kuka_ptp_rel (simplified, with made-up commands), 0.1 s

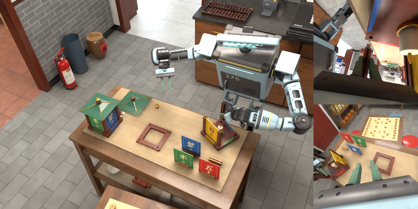R joints 74 66 -15 119 -91 87 8, 478 -325 348, 58 40 -71, 58 -82 0, 26. L joints 88 36 -81 117 -73 55 131, 324 -16 125, -36 -69 -63, 89 -46 0, 19. Torso joints 452. Base. Camera 1603 400 1609, -56 -41 -72, -51 86 -9

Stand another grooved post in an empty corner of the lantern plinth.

L: PTP_REL {A1 -0.66, A2 0.14, A3 -0.54, A4 -0.26, A5 -1.25, A6 -0.73, A7 -0.25}
L: GRIP(0.0)
